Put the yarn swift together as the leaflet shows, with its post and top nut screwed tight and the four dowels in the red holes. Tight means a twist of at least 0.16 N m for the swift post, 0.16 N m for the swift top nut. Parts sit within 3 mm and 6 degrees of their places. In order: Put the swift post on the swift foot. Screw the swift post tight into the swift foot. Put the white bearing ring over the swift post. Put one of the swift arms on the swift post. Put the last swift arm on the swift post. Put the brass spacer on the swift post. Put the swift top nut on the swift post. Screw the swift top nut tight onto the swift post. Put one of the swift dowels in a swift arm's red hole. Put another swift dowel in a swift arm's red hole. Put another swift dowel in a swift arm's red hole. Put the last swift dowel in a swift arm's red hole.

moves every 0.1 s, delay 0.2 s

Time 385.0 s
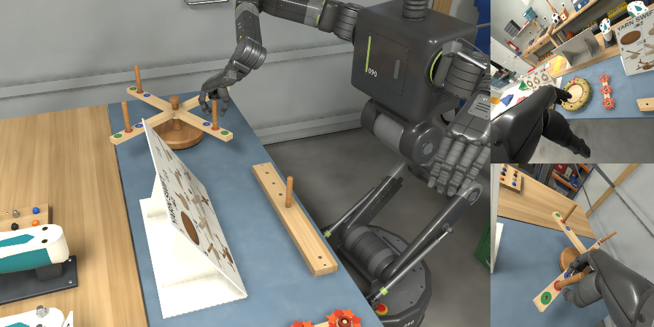C535 R477672556499600502405498532028t515525624i523568625m506569625r490540564l478540558e504604624 L591620410500600500570500572096t515512623i521394624m504394625r487393622l472396602e674615431

hold
R500486501
R500470500
R501454499e506478502
R505450495
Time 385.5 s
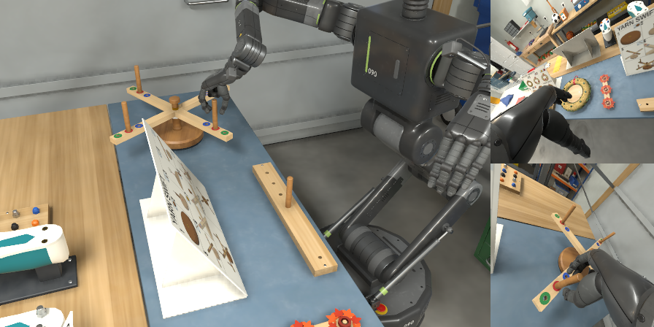C535 R477668557499600502405498532028t515525624i523568625m506569625r490540566l478539559e504604625 L591620410500600500570500572096t515512623i521394624m504394625r487393622l472396602e674615431

R516463480
R528484466500501499500
R535502457500502499500
R536510455e494496445
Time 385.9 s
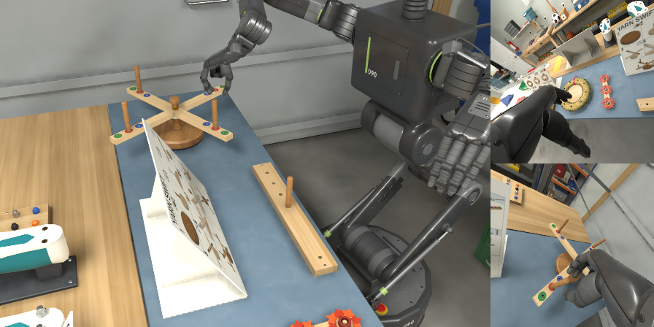C535 R482652551499600502405498532028t515525624i523568625m506569625r490540566l478539559e506595623 L591619411500600500570500572096t515512623i521394624m504394625r487393622l472396602e673616430

R536514455e499492443
R536514456499501499500e505489441
R536514458499502499500e507496443
R536513457e510500443
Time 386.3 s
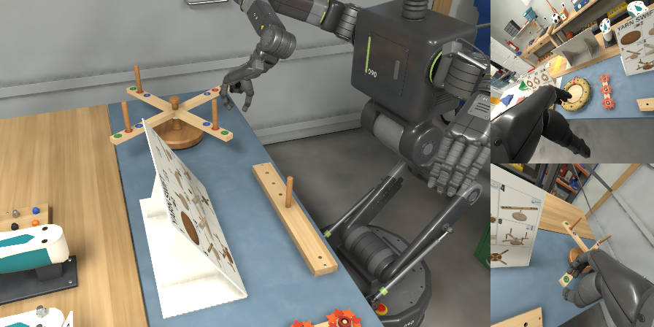C535 R497656532499600502406499534028t515525624i523568625m506569625r490540566l478539559e504592601 L591620410500600500570500572096t515512623i521394624m504394625r487393622l472396602e673615430

R536513456499501500500e517496441
R536513456499501500500e520498444
R536512457e522505446
R536513457499501499500e518520452
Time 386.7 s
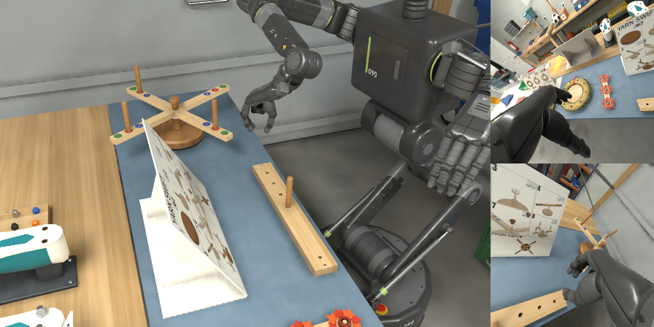C535 R511662513499600501407499536028t515525624i523568625m506569625r490540566l478539559e508591577 L591620410500600500570500572096t515512623i521394624m504394625r487393622l472396602e673615430

R535517458499502499500e516537455
R531519462e516546459
R521524475e510547474
R511525489e504543487
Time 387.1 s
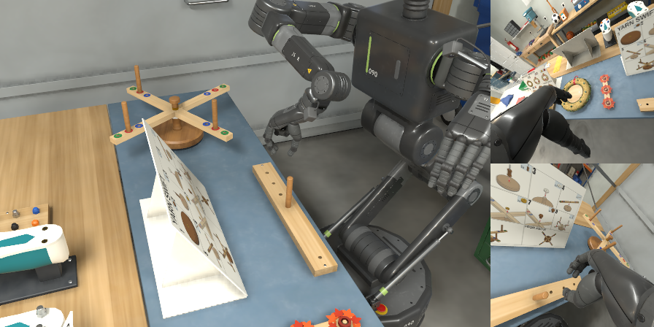C535 R526669495500600501407500538028t515525624i523568625m506569625r490540566l478539559e516598556 L591619410500600500570500572096t515512623i521394624m504394625r487393622l472396602e673615430

R503516497e502527494
R501506501
hold
R500499501
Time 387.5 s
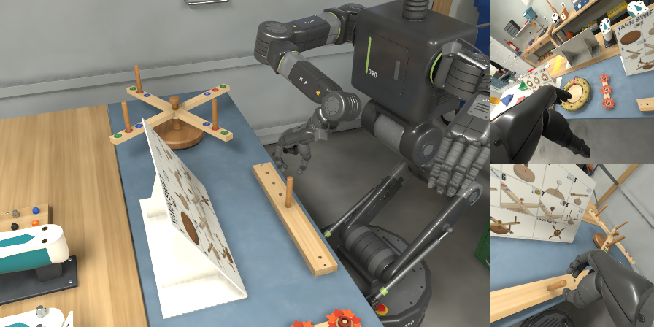C535 R531677489500600501407500538028t515525624i523568625m506569625r490540566l478539559e519615548 L591620410500600500570500572096t515512623i521394624m504394625r487393622l472396602e673615430

hold
R499506501
R499518502e500519500
R499528502499501500500e500530501
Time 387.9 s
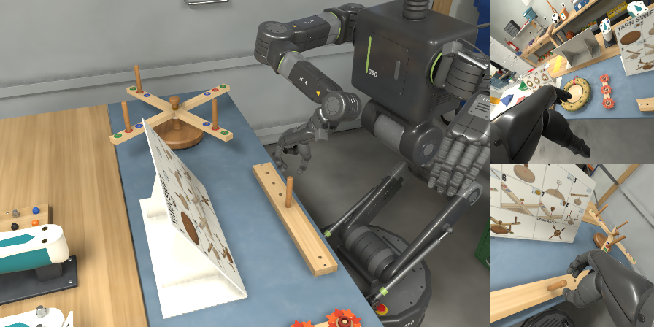C535 R531677489500600500407500538028t515525624i523568625m506569625r490540566l478539559e519615548 L591620410500600500570500572096t515512623i521394624m504394625r487393622l472396602e673615430

R499532502e502536501
R500529502e503531501
R500524502e504527500
R500515501e503517500
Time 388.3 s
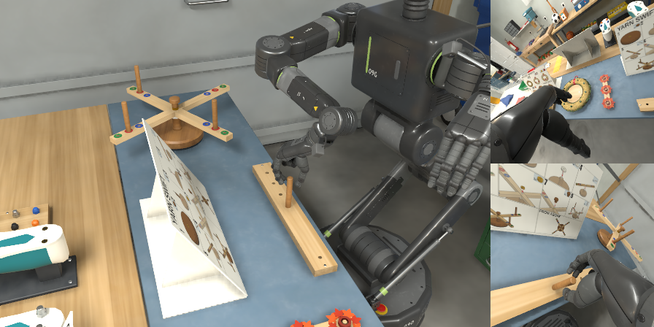C535 R530689490500600500408500539028t515525624i523568625m506569625r490540566l478539559e519625549 L591620410500600500570500572096t515512623i521394624m504394625r487393622l472396602e673615430

R500506501e502508499
hold
hold
Rt500505500i500495500m500495500
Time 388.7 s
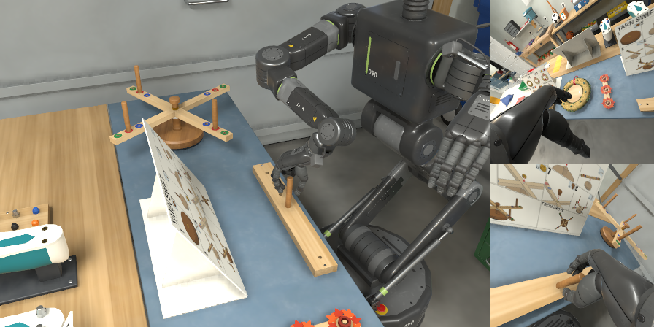C535 R530694490500600499408500539028t515525624i523568625m506569625r490540566l478539559e519633549 L591620410500600500570500572096t515512623i521394624m504394625r487393622l472396602e673615430

hold
Rt500505500i500495500m500495500
Rt500504500i500495500m500495500
Rt500504500i500495500m500495500
Rt500504500i500495500m500495500
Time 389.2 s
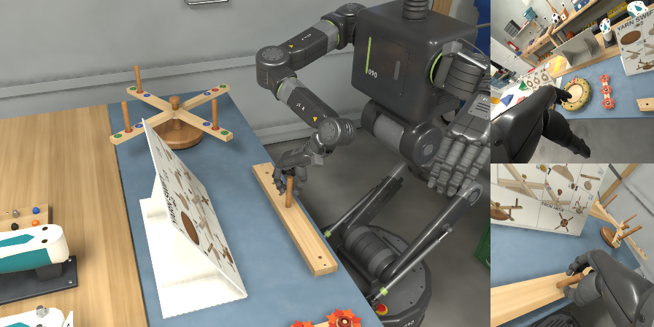C535 R530694490500600499408500539019t515530624i523563625m506564625r490540566l478539559e519633549 L591620410500600500570500572096t515512623i521394624m504394625r487393622l472396602e673615430

Rt500504500i500495500m500495500
Rt500499500m501497500
Rt501504499i500498499m500499499r500500499
Rt501510497i499497498m500498498r500500497l501500498
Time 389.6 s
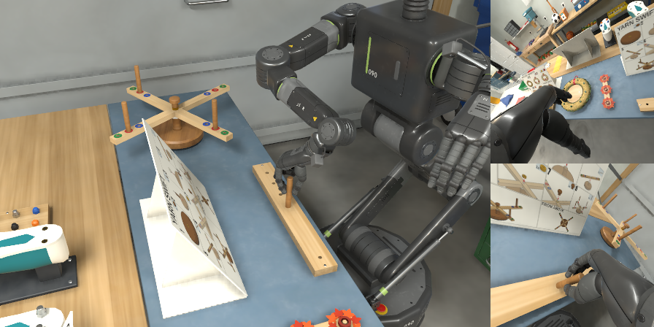C535 R530694490500600499408500539010t515533625i524558626m506558626r490540566l478539559e519633549 L591620410500600500570500572096t515512623i521394624m504394625r487393622l472396602e673615430

Rt501514496i499497498m500496498
Rt501512496i499495498m500495498r500500497l501501497
Ri499494498r500500497
Rt501510497m499494497r500500497l501500498
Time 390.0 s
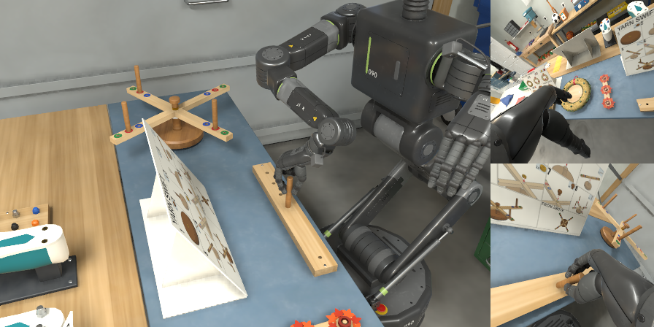C535 R530694490500600499408500539008t515535624i524558625m506558625r490540564l479539558e519633549 L591620410500600500570500572096t515512623i521394624m504394625r487393622l472396602e673615430

Rr500500497l500500498
hold
Rr500501497l500500498
R500498501
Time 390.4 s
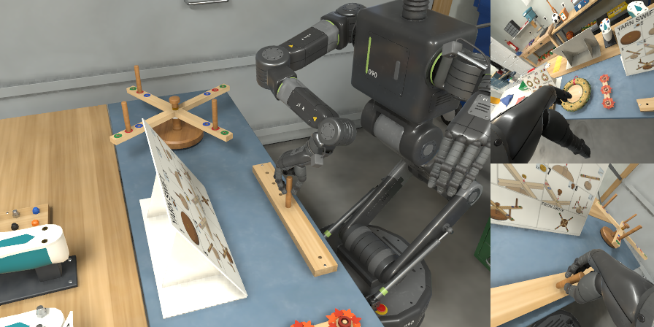C535 R530694490500600499408500539008t515535624i524558625m506558625r490540560l479540555e519633549 L591620410500600500570500572096t515512623i521394624m504394625r487393622l472396602e673615430

R500491501r500501498l500501498
R499482502
R497469505
R495461511500501500500r500501499l500501499e491475507
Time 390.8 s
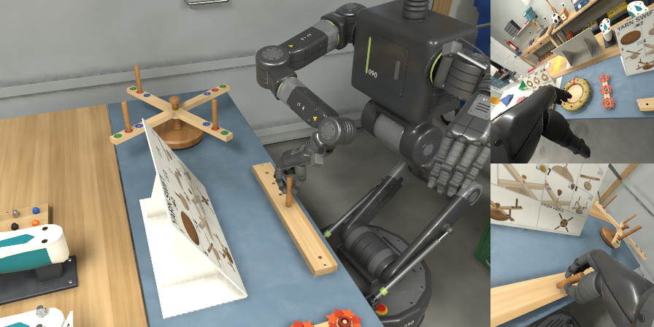C535 R530693490500600499408500539008t515535624i524557625m506558625r490541558l479540553e519633550 L591620410500600500570500572096t515512623i521394624m504394625r487393622l472396602e673615430

R486464526500502500500e482468520
R478473541500504500500e477462531
R474482550500505500500r499501499e476458539
R473486551500505500500e481454541
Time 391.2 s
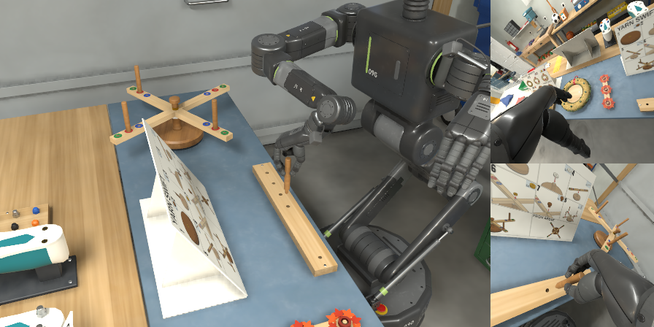C535 R528679495500600499408500540008t515535624i524557625m506558625r490542557l478542551e515623554 L591620410499600500570500572096t515512623i521394624m504394625r487393622l472396602e673615430

R473488552501505499500e487453542
R473487551501505499500e491454545
R473487552501505500500e492469549
R473488553501505500500e492482553
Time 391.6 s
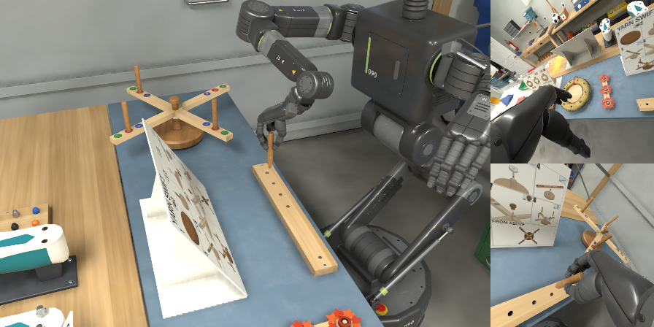C535 R517673515500600499411500546008t515535624i524557625m506558625r490543556l478542551e506605572 L591619410500600500570500572096t515512623i521394624m504394625r487393622l472396602e673615430

R473489552500505500500e494490555
R473487552500505500500
R475487552501505500500
R476488553501505500500
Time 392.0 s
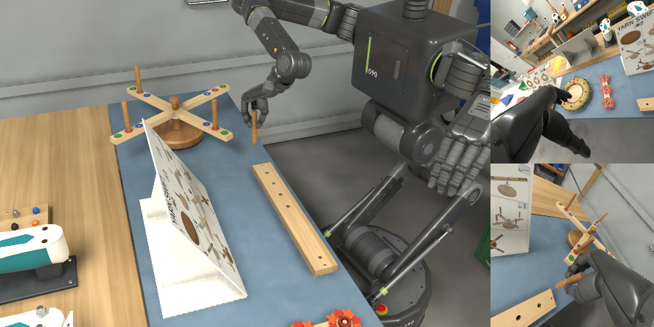C535 R506668537500600499415500552008t515535624i524557625m506558625r490543556l478542551e503595594 L591620410500600500570500572096t515512623i521394624m504394625r487393622l472396602e673615430

R477488554501504500500e510499559
R478488554501504500500e514501559
R478487554500505500500e518505557
R478488554500505500500e521509554
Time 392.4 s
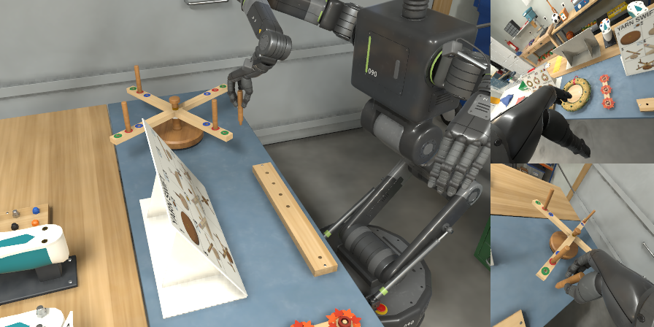C535 R496664559500600499418501558008t515535624i524557625m506558625r490543556l478542551e505595619 L591620410500600500570500572096t515512623i521394624m504394625r487393622l472396602e673615431

R479488554500505501500e524512551
R480488555501505501500e527513550
R481488554501505500500
R481488555501505500500
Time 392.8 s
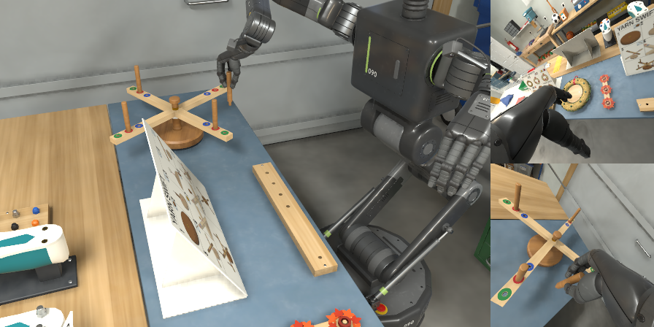C535 R487659581500600499422501563008t515535624i524557625m506558625r490543556l478542551e514598643 L591620410499600500570500572096t515512623i521394624m504394625r487393622l472396602e673615431

R482488555500505500500
R482489555500505501500
R483496553501505501500
R485505548501504500500
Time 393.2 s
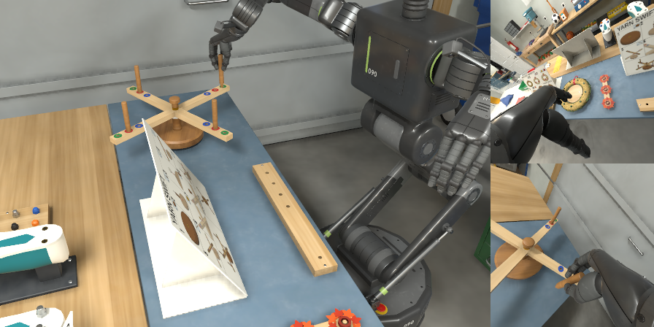C535 R479654604500600499427501568008t515535624i524557625m506558625r490543556l478542551e526606660 L591619411499600500570500572096t515512623i521394624m504394625r487393622l472396602e674615431

R490517529
R495524512
R499517501501501501500
R500506499
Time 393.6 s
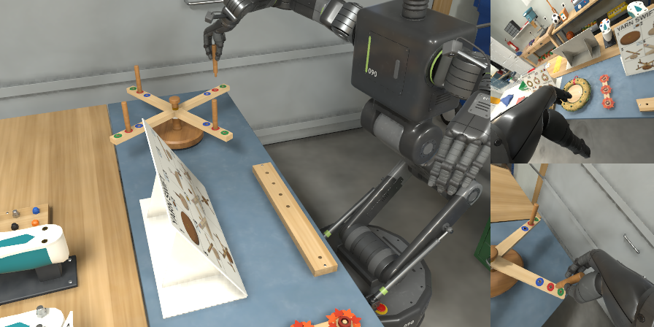C535 R473656623500600499431501572008t515535624i524557625m506558625r490543556l478542551e536616669 L591619411499600500570500572096t515512623i521394624m504394625r487393622l472396602e674615431

hold
hold
hold
hold
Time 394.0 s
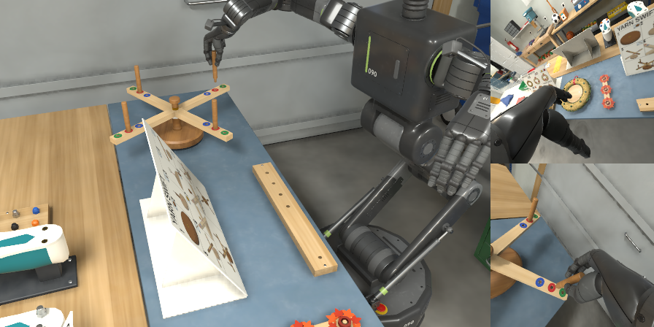C535 R473660623500600500431500573008t515535624i524557625m506558625r490543556l478542551e536616669 L591619411500600500570500572096t515512623i521394624m504394625r487393622l472396602e673615431

R499500499
R499500498
Rt500510497
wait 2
R499509501
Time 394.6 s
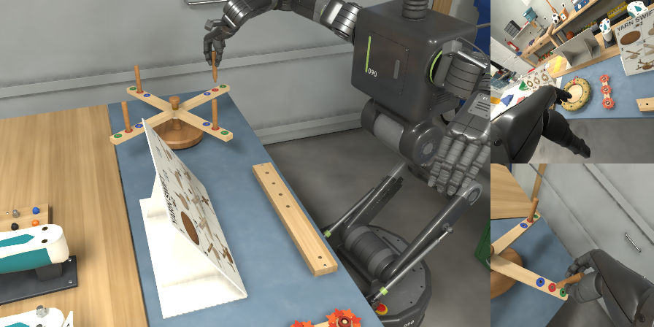C535 R473660623500600500431500573008t515535624i524557625m506558625r490543556l478542551e536616669 L591619411500600500570500572096t515512623i521394624m504394625r487393622l472396602e673615431

R498517502
R499518502
R499513500
hold
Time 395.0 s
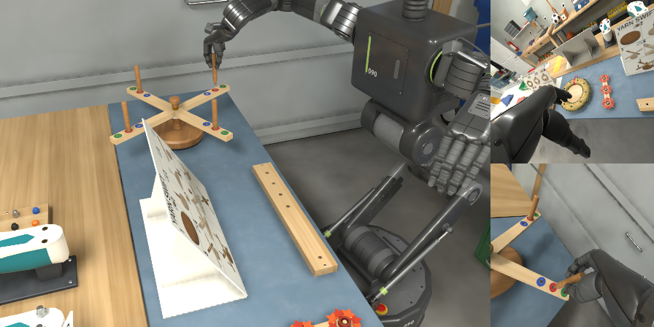C535 R473664623500600500431500573008t515535624i524557625m506558625r490543556l478542551e536617669 L591619411500600500570500572096t515512623i521394624m504394625r487393622l472396602e673615431

hold
hold
R500501500499500501500
R500503500
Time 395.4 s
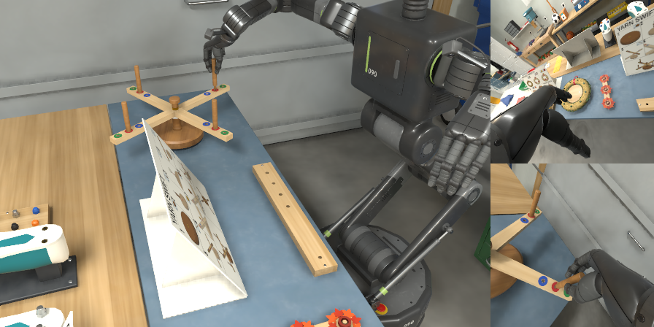C535 R473667623500600500431500573008t515535624i524557625m506558625r490543556l478542551e536617669 L591619411500600500570500572096t515512623i521394624m504394625r487393622l472396602e673615431

R500504500
R499504500
R499505500
R500506500
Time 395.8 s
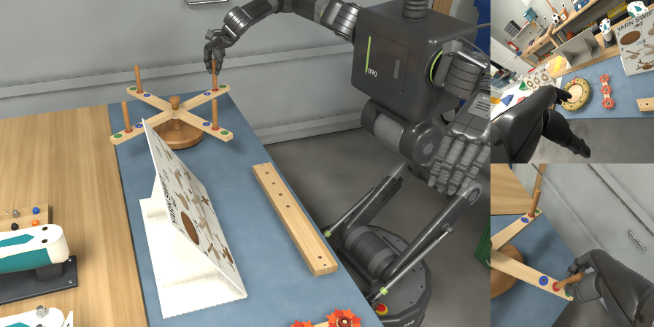C535 R473668623499600499431500573008t515535624i524557625m506558625r490543556l478542551e537618670 L591619411500600500570500572096t515512623i521394624m504394625r487393622l472396602e673615431

R500508500
R500508500
hold
R499501499
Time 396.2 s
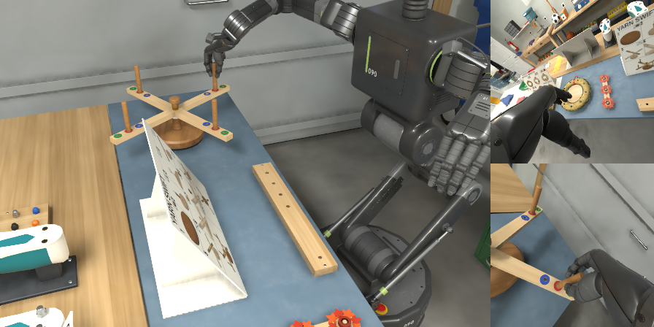C535 R473671623499600499431500573008t515535624i524557625m506558625r490543556l478542551e537618670 L591619411500600500570500572096t515512623i521394624m504394625r487393622l472396602e673615431

hold
hold
hold
Rt500505499i499497499m500497499
Rt499500500i500499500m500499500
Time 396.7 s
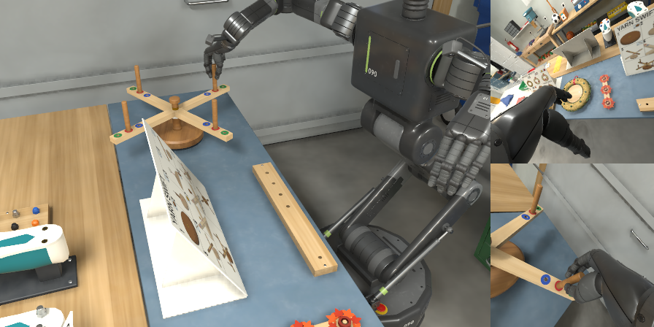C535 R473672623499600499431500573008t515535624i524557625m506558625r490543556l478542551e537618669 L591619411500600500570500572096t515512623i521394624m504394625r487393622l472396602e673615431

Rt500499500i500501500m500501500
Rt500499500i500502500m500502500
Rt500498500i500503500m500503500
Rt500498500i500503500m500503500
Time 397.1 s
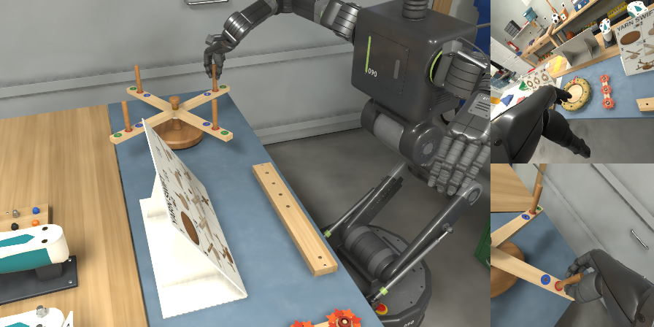C535 R473672623499600499431500573011t515533624i524558625m506559625r490543556l478542551e537618669 L591619411500600500570500572096t515512623i521394624m504394625r487393622l472396602e673615431

Rt500493500i500508500m500508500r500500503l501498502
Rr500499504l500499503
Ri500506500r500498507l501498506
Rm501502500l500500504
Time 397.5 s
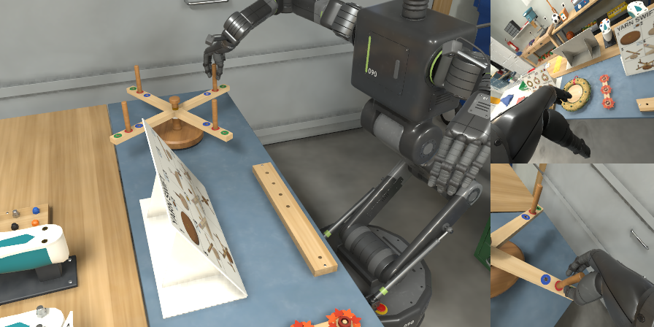C535 R473672623499600499431500573021t514528624i524564625m506565625r490542557l478541552e537618669 L591619411500600500570500572096t515512623i521394624m504394625r487393622l472396602e673615431

Rt501499500r500500503l500500502
Rr500500502l500500502
Rr500500502
hold
Rr500500502l501500501
hold
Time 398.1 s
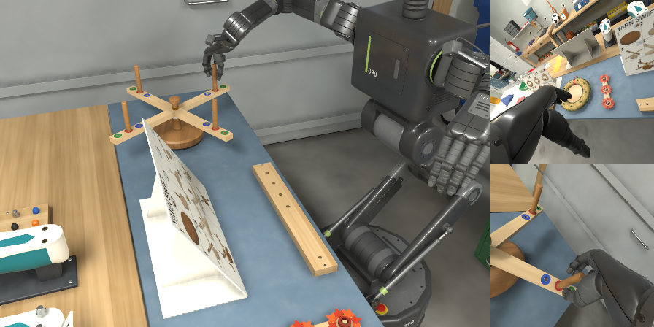C535 R473672623499600499431500573028t515525624i524568625m507569625r490541565l478540558e537618670 L591619411500600500570500572096t515512623i521394624m504394625r487393622l472396602e673615431

Rl501499501
R500498500
R500489500
R500477500
R499463499
R498455500
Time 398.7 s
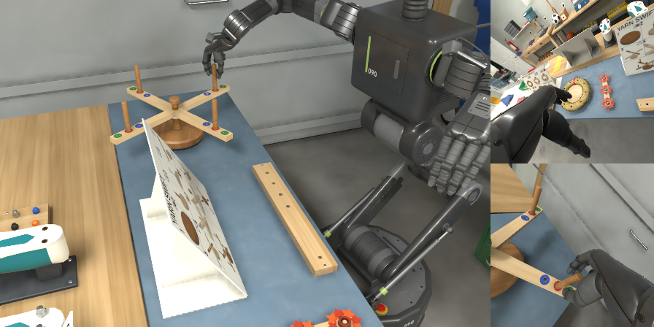C535 R473669623499600499431500573028t515525624i524568625m507569625r490540566l479539560e537618670 L591619411500600500570500572096t515512623i521394624m504394625r487393622l472396602e673615431

R490453504
R481458509
R469470514501500499500
R462481517
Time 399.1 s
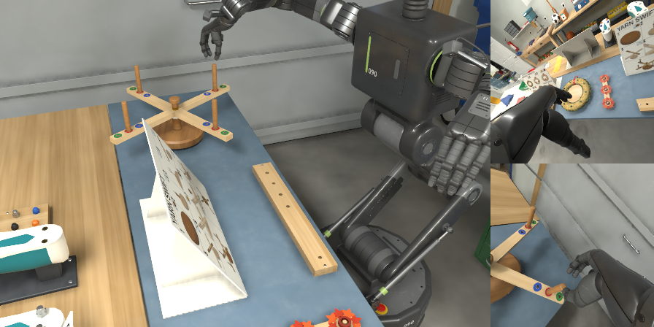C535 R470652625499600499431500573028t515525624i524568625m507569625r490540566l479539560e536616669 L591619411499600500570500572096t515512623i521394624m504394625r487393622l472396602e673615431

R465490516
R475493512500500500500
R486496507
hold
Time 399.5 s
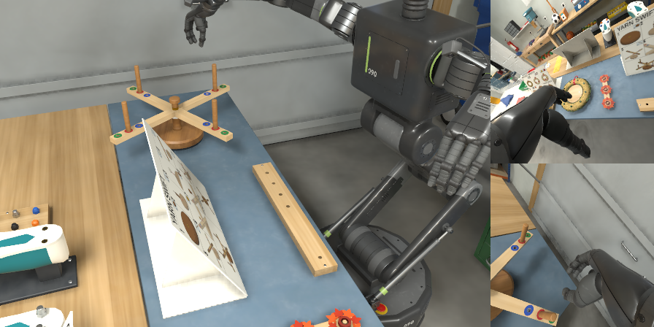C535 R457644631500600499431500573028t515525624i524568625m507569625r490540566l479539560e532612666 L591619411500600500570500572096t515512623i521394624m504394625r487393622l472396602e674615431

hold
hold
hold
hold
